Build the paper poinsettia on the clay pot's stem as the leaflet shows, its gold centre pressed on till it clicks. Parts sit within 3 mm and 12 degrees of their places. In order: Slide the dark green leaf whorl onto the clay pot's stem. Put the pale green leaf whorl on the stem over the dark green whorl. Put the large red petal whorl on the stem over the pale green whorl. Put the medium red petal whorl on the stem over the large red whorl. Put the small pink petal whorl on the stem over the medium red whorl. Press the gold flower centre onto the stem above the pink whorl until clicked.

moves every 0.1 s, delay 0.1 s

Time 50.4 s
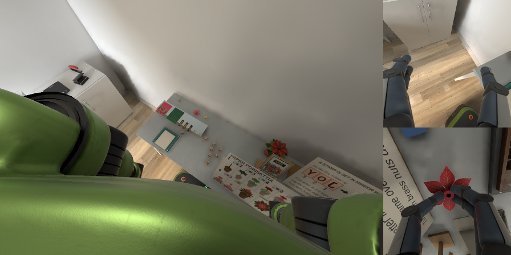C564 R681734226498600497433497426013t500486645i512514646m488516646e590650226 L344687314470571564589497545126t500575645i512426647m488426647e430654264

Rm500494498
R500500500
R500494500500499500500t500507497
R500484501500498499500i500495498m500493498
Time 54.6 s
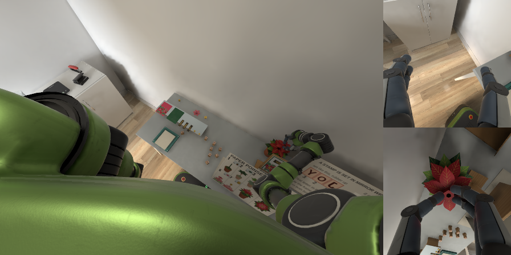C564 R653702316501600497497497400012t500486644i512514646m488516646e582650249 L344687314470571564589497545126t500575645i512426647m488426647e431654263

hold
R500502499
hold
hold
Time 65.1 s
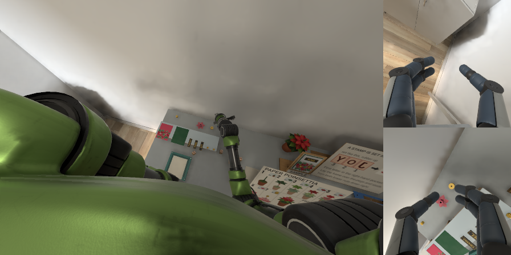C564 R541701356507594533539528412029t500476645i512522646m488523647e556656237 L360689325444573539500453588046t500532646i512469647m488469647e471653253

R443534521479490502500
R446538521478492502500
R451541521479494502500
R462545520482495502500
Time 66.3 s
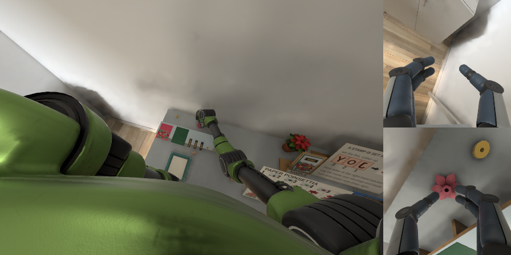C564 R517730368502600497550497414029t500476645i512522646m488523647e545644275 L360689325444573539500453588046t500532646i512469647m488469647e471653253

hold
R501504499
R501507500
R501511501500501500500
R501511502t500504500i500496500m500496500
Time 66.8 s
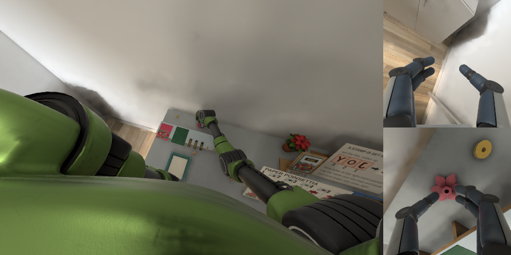C564 R517732368502600497550496413029t500476645i512522646m488523647e545643276 L360689325444573539500453588046t500532646i512469647m488469647e471653253

R501510501t500508500i500493500m500492500
R501507501t500503499i500498499m500497499
Rt500502500i500498500m500497500
R501502498t500504500i500496500m500495500
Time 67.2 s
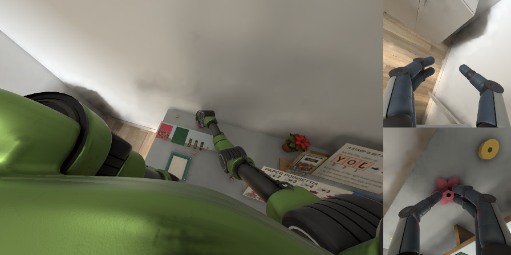C564 R517734369502600497549497413019t500482644i512518646m488518646e545642279 L360689325444573539500453588046t500532646i512469647m488469647e471653253

R501499497t500502501i500497501m500501501
R501495496t500503501i500501500
R500486495t500499500i500499500m500498500
R499477493t500503499i500496499m500495499
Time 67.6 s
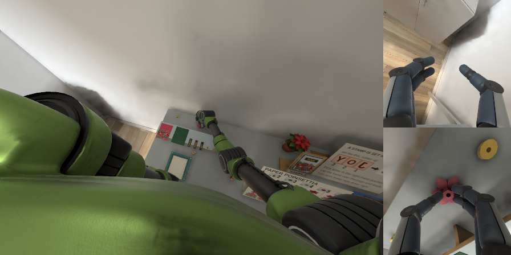C564 R517733368502600497549496413017t500484646i512517647m488518647e545643277 L360689325444573539500453588046t500532646i512469647m488469647e471653253

R498469491t500504498m500494498
R498466490t500505498i500496499
R499470491t500506498i500496499m500495499
R499476493t500506498i500495499m500495499
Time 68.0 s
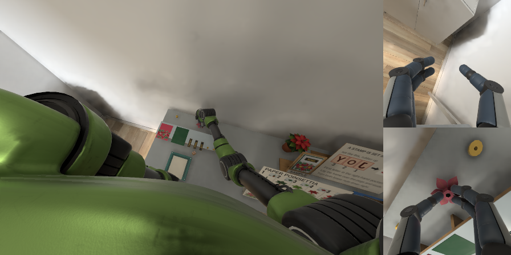C564 R516723366502600497549497413013t500485645i512515646m488515646e546646271 L360689325444573539500453588046t500532646i512469647m488469647e471653253

R500484496t500507497i500494498m500494498
hold
Rm500494498
Rt500507498i500494498
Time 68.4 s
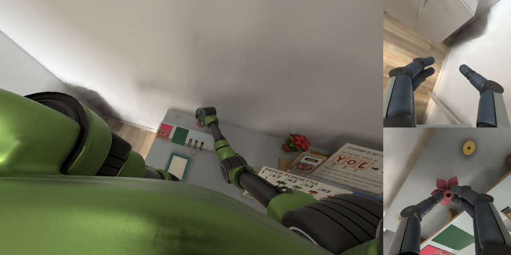C564 R516719365502600497549496413012t500486644i512515646m488515646e547647269 L360689325444573539500453588046t500532646i512469647m488469647e471653253

Rm500494498
hold
R501493499
R503483498501500501500
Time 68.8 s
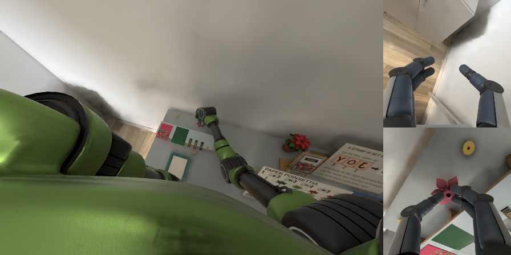C564 R516719365502600497549496413012t500486645i512515646m488515646e547647269 L360689325444573539500453588046t500532646i512469647m488469647e471653253

R512472494504500501500
R526463489509501502500
R542461482513501503500
R554462478517501503500
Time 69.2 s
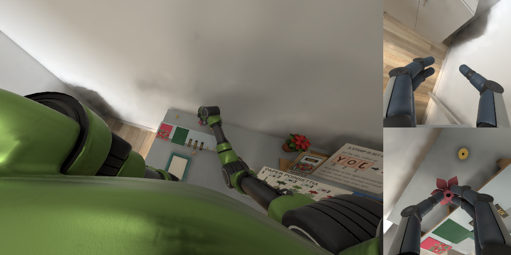C564 R523709363500600505549504413012t500486645i512515646m488515646e551651260 L360689324444573539500453588046t500532646i512469647m488469647e471653253

R561466474519502502500
R564470473521502501500
R565474472521503500500
R565476471521503498500
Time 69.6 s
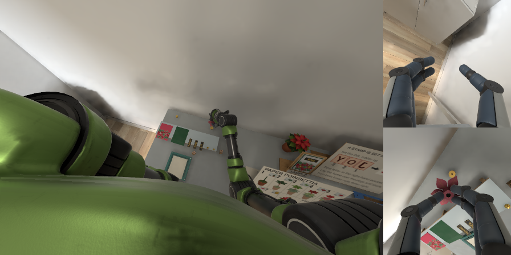C564 R542699356497596526547524415012t500486645i512515646m488515646e556655240 L360689325444573539500453588046t500532646i512469647m488469647e471653253

R565477470520504496500
R565478470519504494500
R565478469517504493500
R564478468514505492500
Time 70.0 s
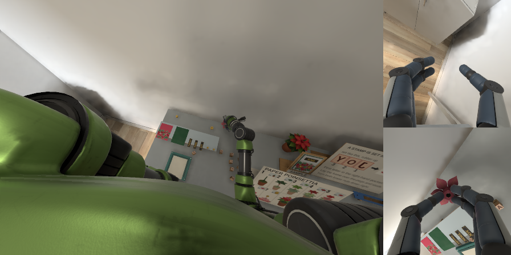C564 R563691347503589546545540420012t500486645i512515646m488515646e555655223 L360689325444573539500453588046t500532646i512469647m488469647e471653254

R563479467511505491500
R563480467508506490500
R564482469504506490500
R566483472500507490500
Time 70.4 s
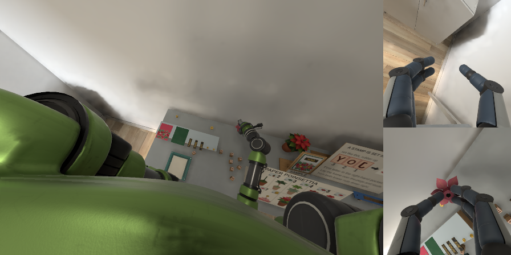C564 R584685338514582555545544422012t500486645i512515646m488515646e550654215 L360689325444573539500453588046t500532646i512469647m488469647e471653254

R568486476497507491500
R570487481494507493500
R571489484490507495500
R572490486487506497500
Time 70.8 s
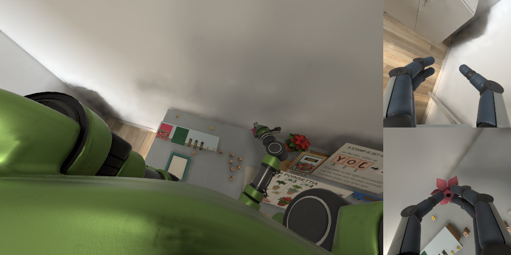C564 R606680331524583550542537417012t500486645i512515646m488515646e549655221 L360689325444573539500453588046t500532646i512469647m488469647e471653254

R573491488485506499500
R574491489484506501500
R574491490483506504500
R574491491482505507500
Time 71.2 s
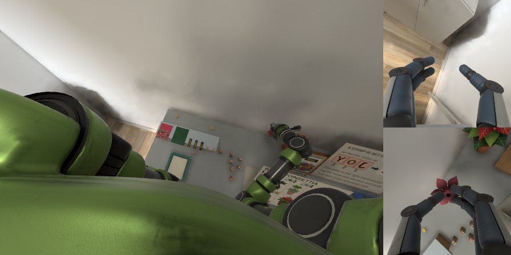C564 R630678328527590534537523410012t500486645i512515646m488515646e562656236 L360689325444573539500453588046t500532646i512469647m488469647e470653253

R574492491481505509500
R574494492481504510500
R574496492482504512500
R575497492483504513500
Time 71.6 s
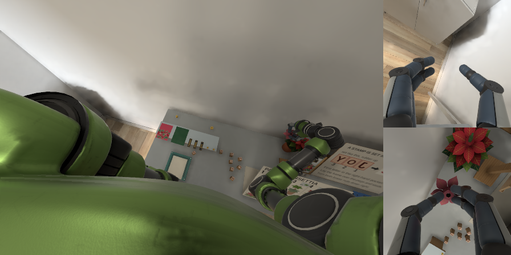C564 R654677325517598513531507405012t500486645i512515646m488515646e584649252 L360689325444573539500453588046t500532646i512469647m488469647e470653253

R572501492485504512500t500506498i500493497
R568506493487503511500
R554512494491503509500
R535517496494502506500t500507497i500494498m500493498
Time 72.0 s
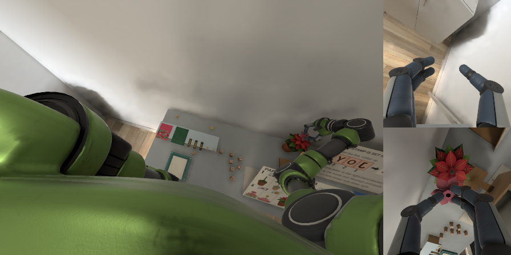C564 R675679323504600497527496404012t500486645i512514646m488514646e606635262 L360689325444573539500453588046t500532646i512469647m488469647e470653253

R517517497
R506511498
hold
hold
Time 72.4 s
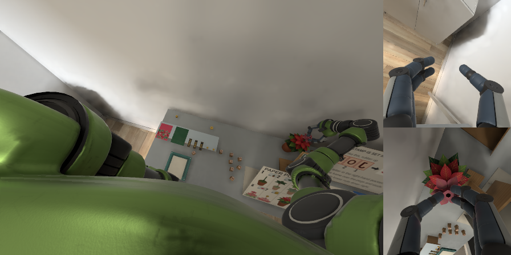C564 R680683323501600494526494404012t500486645i512514646m488514647e610631264 L360689325444573539500453588046t500532646i512469647m488469647e470653253

hold
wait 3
R498499500
hold
hold
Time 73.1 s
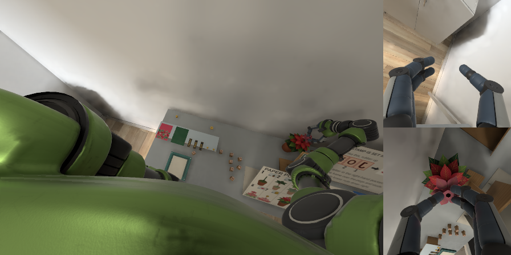C564 R680684323502600494526494404012t500486644i512514646m488514647e610632264 L360689325444573539500453588046t500532646i512469647m488469647e470653253

hold
R498500499
R498501498
R499504498
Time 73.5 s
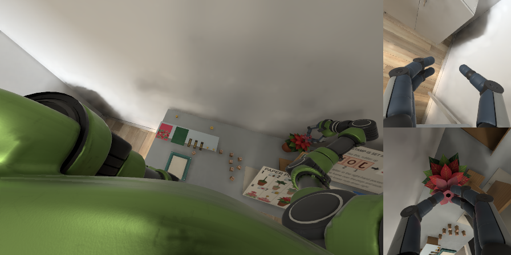C564 R680684323502600494526494404012t500486644i512514646m488514647e610632264 L360689325444573539500453588046t500532646i512469647m488469647e470653253

R499507498
R499509499
R499510499
R499509499
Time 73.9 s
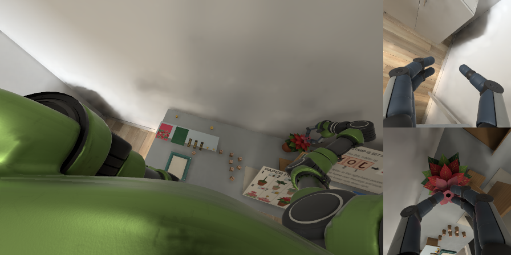C564 R680687323502600494526494404012t500486644i512514646m488514647e610632264 L360689325444573539500453588046t500532646i512469647m488469647e470653253

R499507499
hold
hold
hold
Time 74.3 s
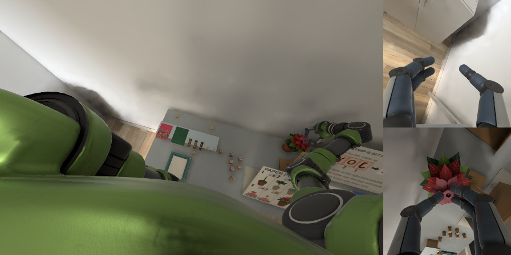C564 R680689323502600494526494404012t500486644i512514646m488514647e610632264 L360689325444573539500453588046t500532646i512469647m488469647e470653253

hold
R498503499
R498506499
R499508499
R499507500t500505498i500496499m500495498
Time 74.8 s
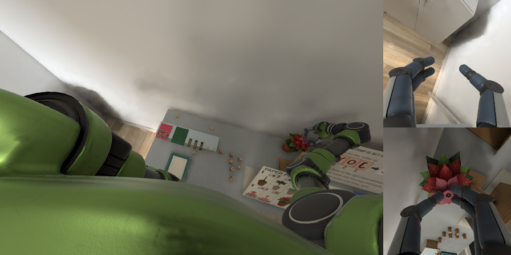C564 R680691323502600494526494404012t500486644i512514646m488514647e610632264 L360689325444573539500453588046t500532646i512469647m488469647e470653253

R499505500t500502500i500499500m500498500
Rt500499500i500501500m500501500
Rt500498500i500502500m500502500
Rt500496500i500503500m500503500
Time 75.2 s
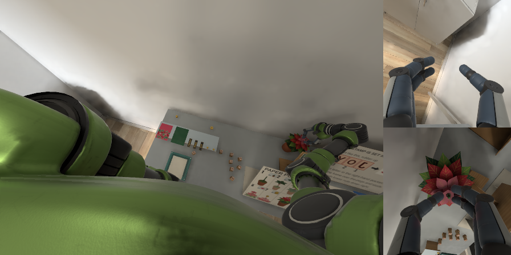C564 R680692323502600494526494404014t500485645i512516647m488516647e610632264 L360689325444573539500453588046t500532646i512469647m488469647e470653253

Rt500496500i500504500m500504500
Rt500496501
Rt500496501m500503500
Rt500496501
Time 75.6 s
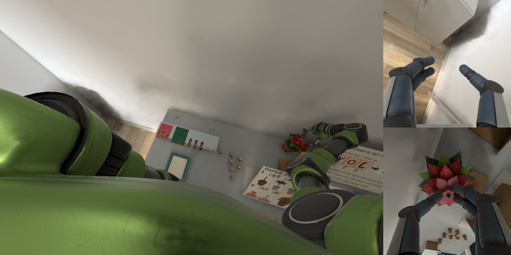C564 R680692323502600494526494404020t500482644i512520647m488519647e610632264 L360689325444573539500453588046t500532646i512469647m488469647e470653253

Rm500502500
Rt500496501
hold
Rt500497500i500499500
R499500499
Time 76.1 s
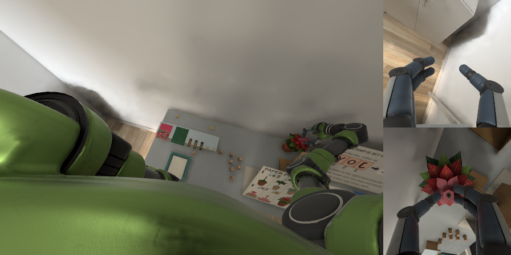C564 R680692323502600495526494404024t500479645i512520647m488520647e610632264 L360689325444573539500453588046t500532646i512469647m488469647e470653253

hold
Rt500499500
Rm500499500
Rt500500501
R499498499t500498501i500503500m500503500 L500500501t500496500i500504500m500504500
R499489499t500497501i500504500 L505500508499501500500t500493498i500505499m500505499
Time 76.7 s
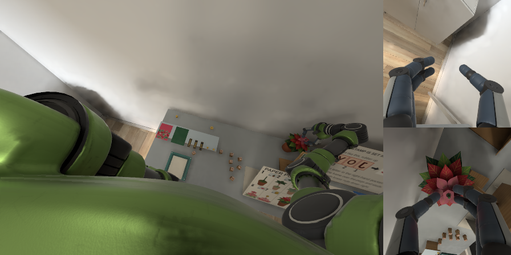C564 R680692323502600494526494404024t500479645i512519647m488520647e610632264 L360689325444573539500453588046t500532646i512469647m488469647e470653253

R499479499501500499500t500496501i500503500 L512501517497503500500t500497500i500503500m500503500
R497469499505499495500t500498500m500501500 L522502530495505499500t500496500i500505500m500505500
R495465499509498491500t500501500 L530502540494508498500t500497501
R490466500513496487500t500501500 L538503546494510498500t500496500i500504500m500504500
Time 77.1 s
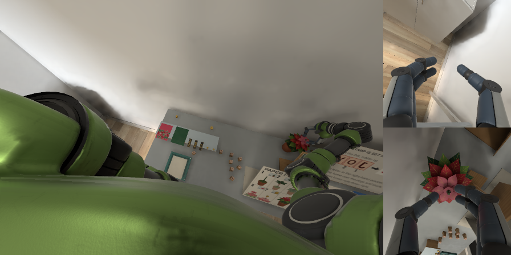C564 R680686323504600497527496404030t500475645i512522647m488523647e607635262 L364689331445575538503457590035t500527645i512474646m488474646e468653251

R486469501515496485500 L543504548494512498500t500493498i500505499m500505499
R481472503516495484500 L548505546494514497500t500499500i500502500m500502500
R477474505517495483500 L552506544495516497500t500494498i500505499m500505499
R473474506517494483500 L556507539496517497500t500502501i500499501m500499501
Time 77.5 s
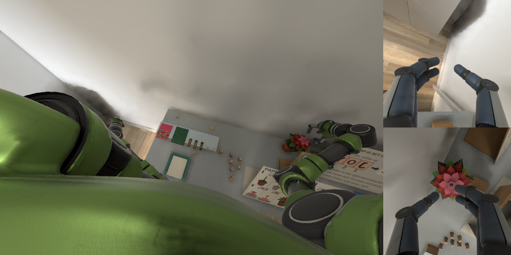C564 R676676324520597514531507405030t500476646i512522647m488523647e596643255 L379691347452579539514463592026t500522645i512478646m488478646e464654248

R469474507517493483500 L558509535497518497500
R463475510517492483500 L560509530497518496500
R458477513517492484500 L562510527497518496500i500499500m500499500
R454481517516492484500 L563511525496519496500
